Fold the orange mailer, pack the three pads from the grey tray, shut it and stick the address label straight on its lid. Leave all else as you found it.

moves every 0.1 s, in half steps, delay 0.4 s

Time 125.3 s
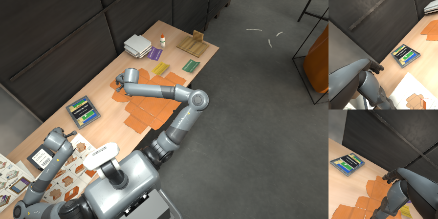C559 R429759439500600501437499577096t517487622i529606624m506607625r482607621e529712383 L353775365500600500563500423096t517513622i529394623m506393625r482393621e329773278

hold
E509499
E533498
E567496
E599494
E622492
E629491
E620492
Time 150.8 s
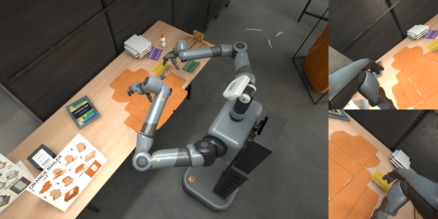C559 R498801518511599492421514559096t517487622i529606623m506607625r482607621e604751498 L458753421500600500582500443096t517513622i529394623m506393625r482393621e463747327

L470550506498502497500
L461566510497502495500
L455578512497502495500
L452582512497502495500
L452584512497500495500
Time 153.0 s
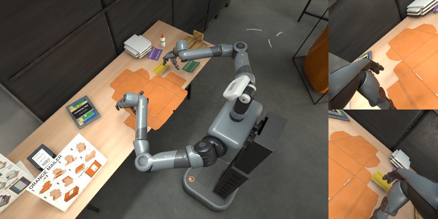C559 R499801518511599492421514559096t517487622i529606623m506607625r482607621e604751498 L430801428511599492579486441096t517513622i529394623m506393625r482393621e465766329

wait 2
Lt500501500i500498500
Lt500507497i501492496m500495498r500498499
Lt500515492i502486492m500487492r499492495
Lt500520488i502481487m500484489r498485491
Lt500517488i502481484m500485488r498484489
Li502488488r498485488
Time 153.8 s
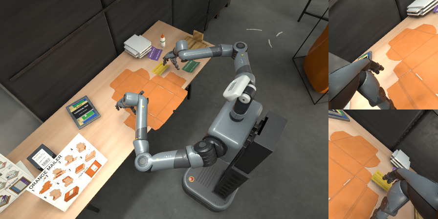C559 R499801518511599492421514559096t517487622i529606623m506607625r482607621e604751498 L430801428511599492579486441096t517513622i529393623m506393625r482393621e465765329

Lt500505495m500491493
Lr499494495
hold
Rt500499500i500502500 Lm500499499
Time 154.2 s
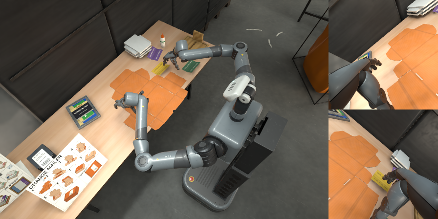C559 R499801518511599492421514559096t517487622i529606623m506607625r482607621e604751498 L430800428511599492579486441096t517534609i531374610m506376613r480377611e465765329

Rt500493497i501508496m500504498r500502499
Rt500485492i502517490m500511493r499509495
Rt500481488i502520486m500520486r499513492
Rt500483487i502519485m500519485r498520485
Rt500489491m500513490
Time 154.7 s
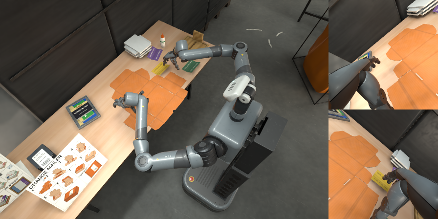C559 R499801518511599492421514559096t517487622i529606623m506607625r482607621e604751498 L430801428511599492579486441096t517537606i532371606m506369607r480370604e465765329

Rm500506495
Rr500504496
hold
R499510498t500505503i499494504m500495504r500496504 L502510499t500495503i499505504m500505504r501505504
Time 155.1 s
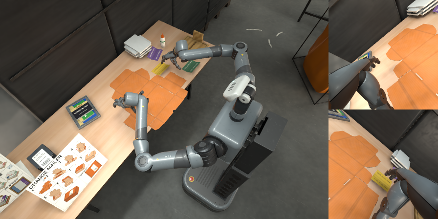C559 R499801518511599492421514559096t517471613i531622615m506621615r481617615e604751498 L430801428511599492579486441096t517537606i532371606m506369607r480370604e465765329

R499530496m500495504 L500530497
R499556496t500507507i499490508m500491508r501491508 L501556494t500493507i499509508m500510508r501510508
R498578494t500512508i499490508m500489509r501488509 L500580490t500488508i499510508m500511509r501512509
R497588492t500512508i499490508m500489509r501488509 L500588490t500488508i499510508m500511509r501512509
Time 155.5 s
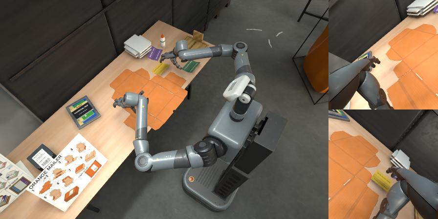C559 R499801518511599492421514559096t517463606i532630606m506631608r480630604e604751498 L430801428511599492579486441096t517537606i532371606m506369607r480370604e465765329

R497582492t500510506i499489508m500488508r501488508 L500582493t500490506i499512508m500512508r501512508
R499566496i499490506m500494503r501495503 L501568494i499511507m500511506r501505503
R502548499t500503502i499493504m500494503r501494503 L502550496i499506503m500506503r501506503e504514499
R500534500t500502500i500495502m500496502 L502536499t500498500i500504502m500503501
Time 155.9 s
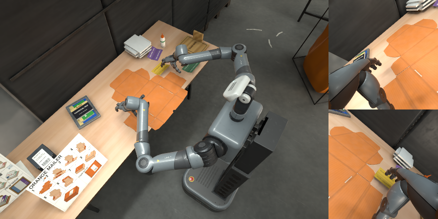C559 R498812518511599492421514559096t517471613i531620614m506622616r481621612e603756498 L431812427511599492579486441096t517529613i531379614m506378615r481379612e466770328

R502530499t500503501i500498501 L499528498t500497501m500501501
R502524499t500504502m500498501 L500522497t500495502
Rt500504501i500498501 Lt500497501i500502500m500500501
Rt500512503i500493502m500496501 L498514501t500491503i500505502m500503501
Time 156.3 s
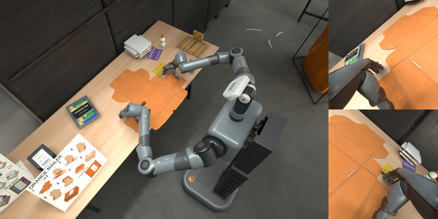C559 R498826517511599492421514559096t517482620i529608622m506611622r482611619e602762497 L431827426511599492579486441096t517518620i529391622m506391624r482390619e468776326

Rt500517503i499490503m500493502 Lt500500501i500498500m500502501
Rt500513503i500493502
R504516495t500493499i501506498m500499502 L503512498m500501501
R505508487i501510497 L505508494t500501500
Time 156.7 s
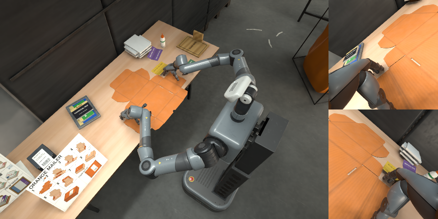C559 R498828517509599494421511560096t517485621i529606623m506610623r482608621e602764497 L431829426510599493580488441096t517514621i529395624m506391624r482393621e469777326

R505506479 L508506487
R505506472494498495500i500503499m500496502 L508504477
R509506460i500499500m500495502 L508504463497500495500m500505501
R511508446m500493502e506492501 L511506449
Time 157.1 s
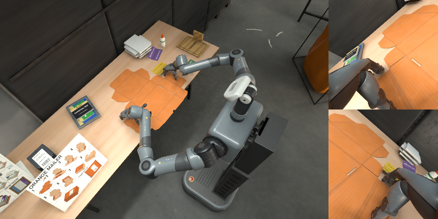C559 R497829517508599494421510560089t517498624i528599626m506609623r482608621e602764497 L431829426509599493580489441096t517513622i529395624m506391624r482393621e469777326

R511508439t500499500e507496500 L512506440m500505502
R511508436m500492502e509504499 L511506439
R513508438e504502499 L511506439
R512508440m500492501 L510506442m500505501
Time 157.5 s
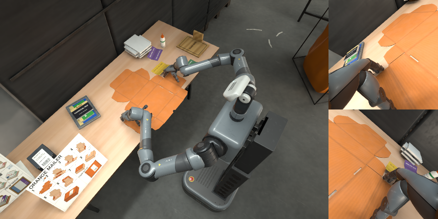C559 R499828512509599493421512560096t517488622i529607623m506612624r482608621e604764497 L433829422510599493579488440096t517513622i529394624m506390624r482393621e469777321

R512508448 L508506448
R509508460 L507506461
R504508475 L504506475i500498499
R504508488
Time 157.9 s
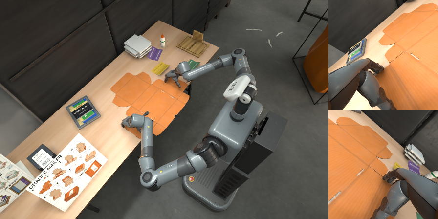C559 R501828499509599493420512560096t517487622i529606623m506609624r482608621e606763497 L435829410510599493579488440096t517513622i529394624m506392625r482393621e472774309

Lm500503500
Rm500497501
Li500496499
R502498496 L499496496t500499500i500501500m500502500r500503500
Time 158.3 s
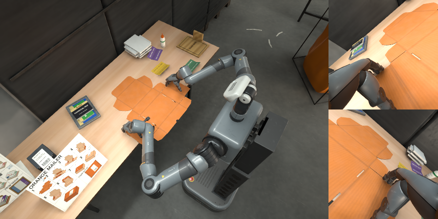C559 R502828491510599493420512559096t517487622i529606623m506606624r482608621e606764496 L436829402510599493579488440096t517513622i529395624m506393625r482393621e474771302

R502480496m500498502 L495476493t500494502i500504501m500503501
R498460494499494498500 L486450498499496496500t500487503i499509503m500504501r501507500
R493446483500484503500m500502500 L481432501503490491500t500473504i499515503m500511500
R489454471501476504500m500503498 L478438503507484483500t500498500i500502500m500501500r500502500
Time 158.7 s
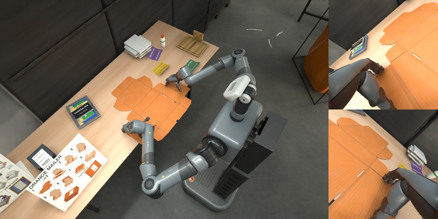C559 R502828490510599493420512559096t517487622i529606623m506606624r482608621e606764496 L437829401510599493579487441096t517513622i529394624m506394624r482393621e474771302

R488474462501468504500 L474456508510480476500t500503499i500497499r500502500e489482515
R485488457502464506500m500502499 L475478513511476473500t500512498i501494498m500498500
R483494458500464507500 L474488515511474473500
R485498457500466507500 L477490516512474475500
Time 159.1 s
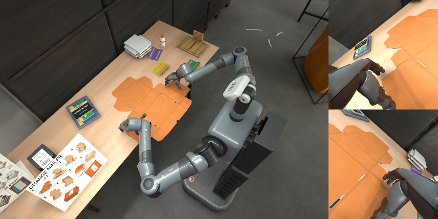C559 R502821488510599492417513555096t517487622i529606623m506604626r482608621e607760497 L434820401514599493581484443082t517500625i528403626m506399625r483399621e473767302

R485496457500466507500 L479490512512476475500
R486498459500464507500 L479490512511476473500
R486498459500464507500 L478492513511476473500
R486498456502466506500 L479494515512474475500
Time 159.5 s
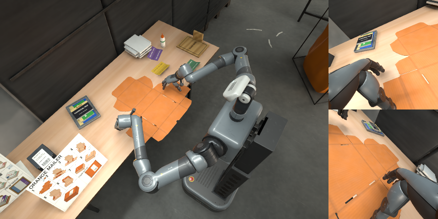C559 R498817479507600496405508529096t517487622i529606623m506607624r482608621e607759497 L429813404535593507586470458088t517505624i528402625m506400625r483401621e471765306

R488498455502466506500 L478492513510474476500
R492500450502464506500 L479492512511476473500
R497502446503464508500e488498501 L479490512512476475500
R500504441505466507500 L482492513512474475500
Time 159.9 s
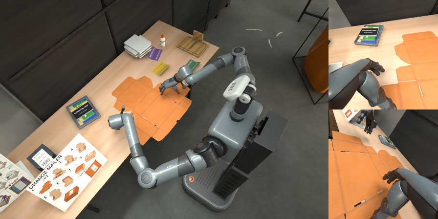C559 R495817470503600499400503503096t517487622i529606623m506607624r482608621e605760497 L425811408551583522585456470088t517506624i528401625m506400625r483401621e469767311

R507506437505466507500 L482492513511474473500
R512508430507466507500 L479494512511476473500
R516512428507466507500 L480494514512476475500
R518514424509466506500 L482492513512474475500
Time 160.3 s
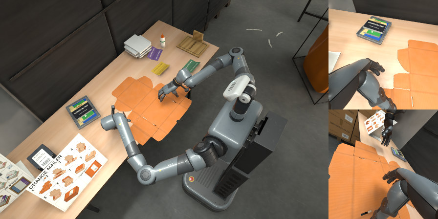C559 R493817460499600501402499479096t517487622i529606623m506607624r482608621e602761497 L421809411560572536580443481088t517506624i528401625m506400625r483401621e468769315

R518512424510466508500 L482492513511474473500
R518512424508466509500 L482494513511476473500
R518514424507466507500 L482494513512476475500
R516524435509472506500 L483494514512474475500
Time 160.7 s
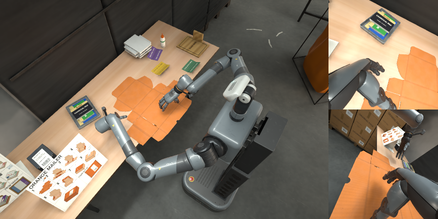C559 R496819443492600506412496452096t517487622i529606623m506607624r482608621e599763497 L417807415564553555568428490088t517506624i528401625m506400625r483401621e468770319

R512540455510480508500 L483492514511474473500
R509548474508488509500 L485492513511476473500
R503546491506496508500 L483492514512476475500
R500540497503498508500 L484496516512474475500
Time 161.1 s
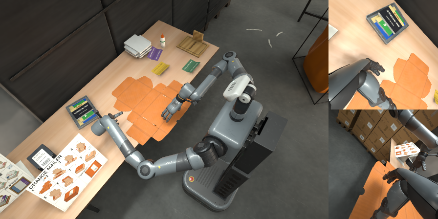C559 R499822429485598510426495433096t517487622i529606623m506607624r482608621e594768496 L413805418562537569555417495088t517506624i528401625m506400625r483401621e467772323

R498534501503500505500 L485498517511474473500
R500524503502500503500 L487506524511476473500
L491522533509476474500
L499540544508482480500
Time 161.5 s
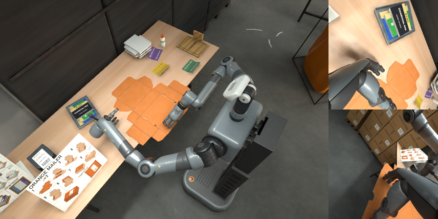C559 R500832423478596515433496426096t517486622i529606623m506607624r482608621e593776493 L409802422552517584536407497088t517506624i528401625m506400625r483401621e467773326

L511558554504490492500
L520554557e505516531
R500502500 L529530553
L533506548500500500500
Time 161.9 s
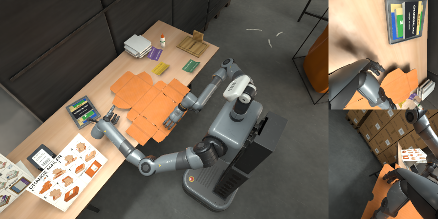C559 R500835423476596516433495426096t517486622i529606623m506608624r482608621e594780492 L406804428538502593518402495088t517506624i528401625m506400625r483401621e468776329

R500500500 L535500546
L531500542
L524500534
L516500523
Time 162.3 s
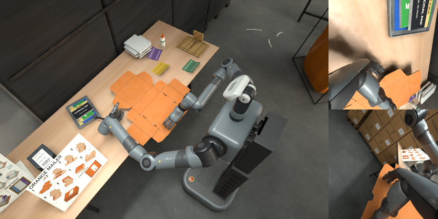C559 R500836423476596516433495426096t517486622i529606623m506608624r482608621e594780492 L411813440536500593516402494088t517506624i528401625m506400625r483401621e469780335

Rt500501500
Rm500499501
hold
Rt500503501i500498501
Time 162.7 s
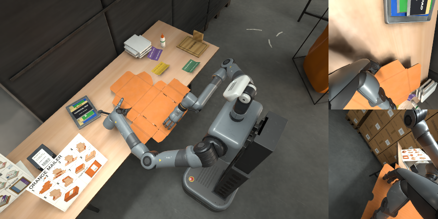C559 R500835423476596516433495426096t517486622i529606623m506608624r482608621e594780492 L417813448535500594516402494088t517506624i528401625m506400625r483401621e470782338

R498492501t500505502i500497501m500498500
R495474503499500498500t500503501i500498501m500499500
R486454512t500501500
R479436522t500496499i500502500m500501500
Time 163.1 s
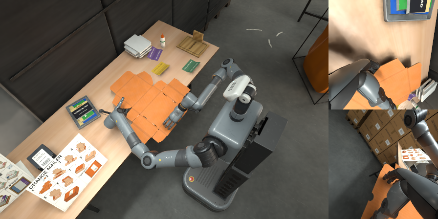C559 R500835423476596516433495426096t517488622i529606623m506607625r482608621e594780492 L417813449535500594516402494088t517506624i528401625m506400625r483401621e470782338

R467442537505502507500e489448515
R454462556514502517500e500468510
R449480570519500523500
R448490573521500527500i500502499
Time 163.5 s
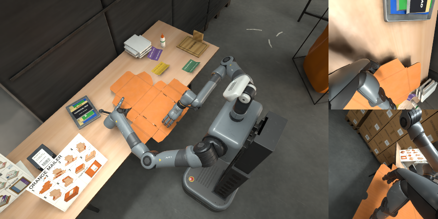C559 R498829425476596515433495426096t517491623i529605624m506606625r482608621e593776493 L417813449535500594516402494088t517506624i528401625m506400625r483401621e470782338

R454504564518500526500
R468524544515500521500
R481538525511500516500 L506492498501502504500
R492542510507500510500 L517478496505506514500
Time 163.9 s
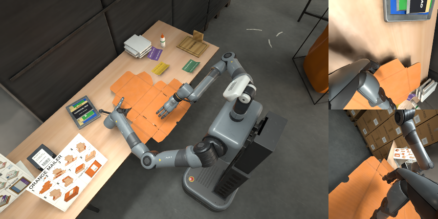C559 R488821438464590525434494425096t517487622i529604624m506607625r482608621e593769495 L417813449535500594516402494088t517506624i528401625m506400625r483401621e470782338

R497540502505500507500 L526468492507508524500
R498534501505500504500 L532464487509510530500
R500528500504500502500i501505498 L537466486512512531500
R500528503i501506498 L538474488512512531500
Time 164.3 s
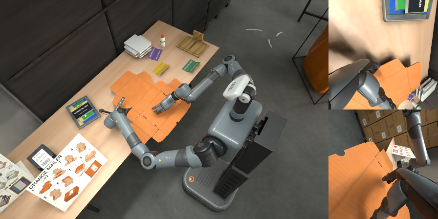C559 R481826447452581534435492425096t517487622i529602625m506607625r482608621e595775494 L418812449536500593519402493088t517506624i528401625m506400625r483401621e470782337

Rt502502501i501507498 L538482488512512531500r500502501
Ri501508497 L540484487513514530500m500501500
Rt504503501 L541486486514514527500i500501501r500504501
Ri501506498 L541490486514514527500m500502500e513506459
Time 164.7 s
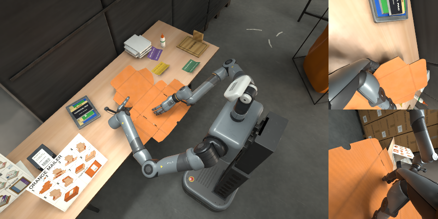C559 R480829446448578536435491425096t515485621i529602625m506607625r482608621e596781492 L426805446543503590539410484089t517506624i528401624m506400625r483399620e471783328

Rt505504502 L541494486515514529500r501506501
L539496485515514529500m500501500
Rt505505502 L539498485517514527500m500499500r501506502
Rt506505502i500501499 L539502483517514527500m500499500
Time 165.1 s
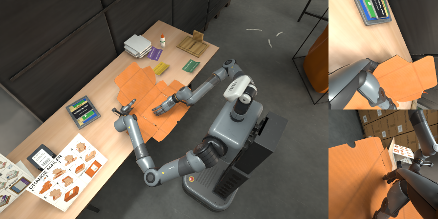C559 R480830447449578536435492425096t515485621i529606623m506607625r482608621e597781491 L434802442550505586557423471089t517506624i528400625m506400625r482398620e474786318

L538506481517514527500i500501500r501506501
Rt506506502i500499500 L534508479517514527500
Ri500498501 L531510478518512526500
Rt507507503i500497502 L533512477518510526500i500500499
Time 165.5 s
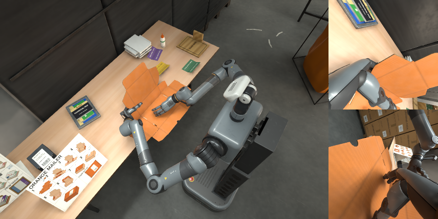C559 R480830447449578536435493425096t515485621i529609622m506607625r482608621e596781491 L441801438556507583568439459088t517506624i528401625m506401625r483399621e478788309

L534516476517508527500i500499500
Ri500496502 L539518475516508526500
Rt507507503 L541520474512506521500i500499500r500503501
Ri500495502 L542522473503504515500
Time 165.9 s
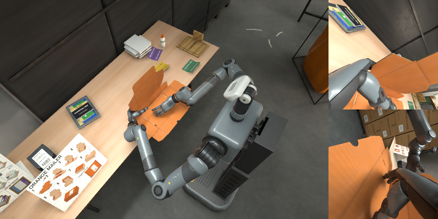C559 R480830447449578537435493425096t515485621i529610622m506607625r482608621e596781491 L450801432562509578575465444088t517506624i528402625m506401625r483402621e484792303

Rt507508503 L539522475497502507500r500502501
Ri499495502 L531522481495500503500
Rt508508503i499494502 L519518489496500501500
Lr500503500
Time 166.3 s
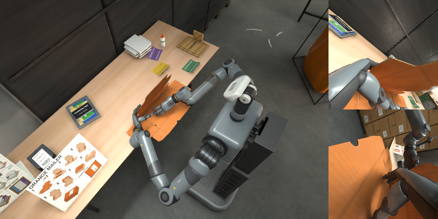C559 R480830447449578536435493424096t516485621i529609622m506607625r482608621e596781492 L458804426563513576578486438088t517506624i528401625m506401625r483402621e493798298

Rt508509503
Ri499493502
Ri499493503
Rt508510503i499492503 L491500508499500496500
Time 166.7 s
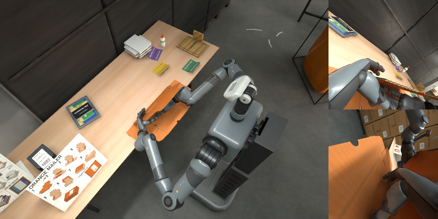C559 R480830447449578536435493424096t516485621i529609622m506607625r482608621e596781492 L464807422562517576578487439088t517506624i528401625m506401625r483401622e497797292

L477492519499500491500
Rt508511504i499491503 L458486527496498483500
L442480536493496476500e455484536
Rt509511504 L439484538489492471500e451478539
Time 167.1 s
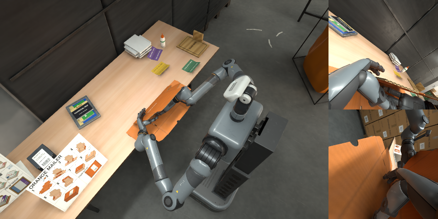C559 R480830447449578536435493424096t516485621i529609622m506607625r482608621e596781492 L464808422563517576578487439088t517506624i528401625m506401625r483400621e497797292

Ri499491503 L442488533485490469500r500499500e457474532
R501518504491502491500 L449492525483488468500
R499518506483502480500t509511503i499490503 L454494522483488468500
R497516507477502470500 L456496521483488468500r500499500
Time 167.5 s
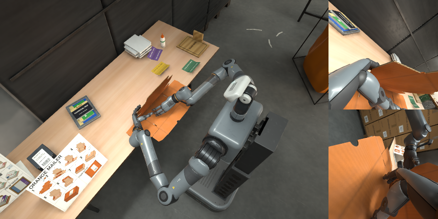C559 R480830447449578536435493424096t516486621i529608623m506607625r482608621e596781492 L455804429563511577576474441088t517506624i528401625m506401625r483403621e491796298

R496518508474502467500 L457496523482488471500
R496520508474502467500 L457504518481490477500t500497500i500502500r500503500
R497520507474502467500 L457518508478496486500t500492502i500504501m500502500
R497520507474502467500t508512504 L463530496480506499500t500484502i499508501m500505500r500504500
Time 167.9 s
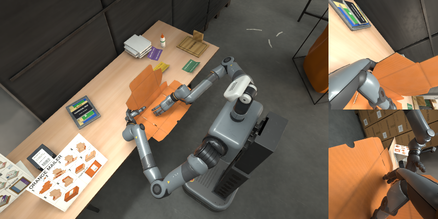C559 R480830447454583533435493424096t517486622i529607623m506607625r482608621e593777493 L446802434560507580572453450089t517506624i528401625m506401625r483402621e483791305

R497520507473504468500 L477538484487514516500t500475501i499513502m500508500r500503500
R501520504477504474500i499493502 L488544476492518527500t500502498i500501499m500503500r500503500
R504520502488502486500 L492546474493520532500t500504498i500503499m500505500r500504500
Rt506510503 L495544475493520532500t500503498i500503498m500509500r501509500
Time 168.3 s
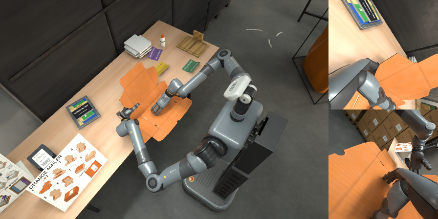C559 R479830447477596516434496425096t517486621i529606623m506607625r482608621e584764495 L436804437556510582565434463082t517501625i528404625m506401625r483404621e477787311

R505520497498502497500i500498501m500499500 L499544474493520529500t500494499i499508499m500512500r501511500
Rt505509502 L508532470496514522500t500498500i500500499m500501500r501506500
Ri500499500 L523508470502504510500t500487499i499507500m500504499r500504500
Rt504508502i500500499 L534488472509496503500t500501500i500501500m500501500r500503500
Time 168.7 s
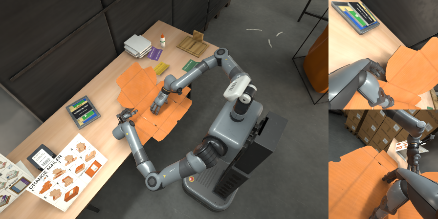C559 R479830448490599505433497426096t519488622i529602624m506608624r482608621e578760495 L434813431563527573572445458068t517494624i527411625m506408625r483408621e476787313

Ri500501499 L538474478514492500500t500491499i499508500m500505499r500505500
Ri500503499 L541470489516490499500t500504500i500503500m500502500r500501500e523492450
Rt504509503i500504499 L542470500516492499500
Rt503509503i500505498m500498501 L546478510514494500500i500501500
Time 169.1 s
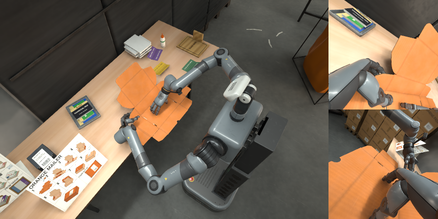C559 R479830448491599505433497426096t519488622i529602625m506608624r482608621e578759495 L437819426565536567575454453057t517488624i527414624m506414625r484417621e479787308

L545482520516498501500
Rt503508502i501505498 L544488528514500502500m500502500
Rt503507502 L538496537511502502500
L531504544507502500500m500503500
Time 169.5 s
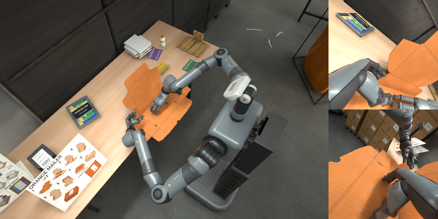C559 R479830448491599505433497426096t518488622i529603625m506608624r482608621e578760495 L446812423559528576579460453052t517487623i527419625m506417624r484419621e484786297

Rt502507502i500499500 L523510550m500502501
L513514547502500499500
L507516541
L502512528500500500500m500499500
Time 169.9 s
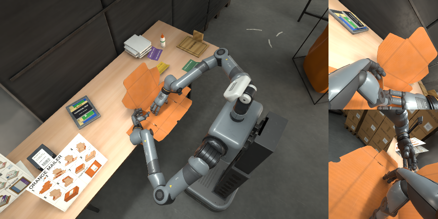C559 R479830448491599505433497426096t518487622i529608623m506608624r482608621e578760495 L455809429558522578580466450052t517488624i527419625m506419624r484419621e487790296

Rm500497501 L499506513
Rt502507502 L498502504
hold
Rt502506502 Lm500499500r500499499
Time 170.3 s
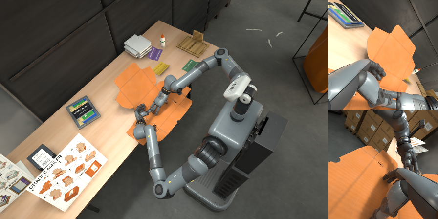C559 R479830448491599505433497426096t518487622i529606623m506608624r482608621e578760495 L459811438559521578579466449051t517488624i527419625m506420625r484419621e486795304

hold
hold
Rm500497502 L494506502r500499500
Rt502506502
hold
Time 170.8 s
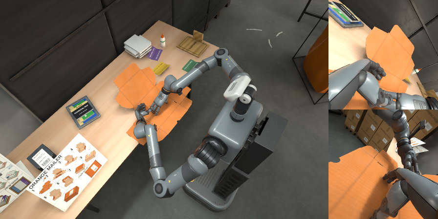C559 R479830448491599505433497426096t517487622i529606623m506608624r482608621e578760495 L459812439559521578580467449052t517488624i527419625m506419625r484419621e486796305

Rt501506502 Lr500499501
hold
hold
L491500487
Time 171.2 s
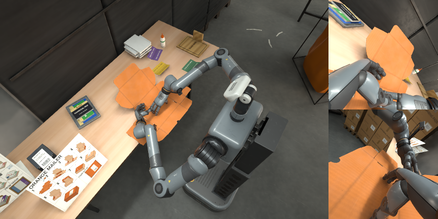C559 R479830448490599504433497426096t517487622i529606623m506607625r482608621e578760495 L458812439559521578580466449052t517488624i527419625m506419625r484419620e486796306

L482496471497500500500
L471490447496498498500
Rt502505502m500497501 L462486429496498498500
Rm500497500 L463488419500498503500
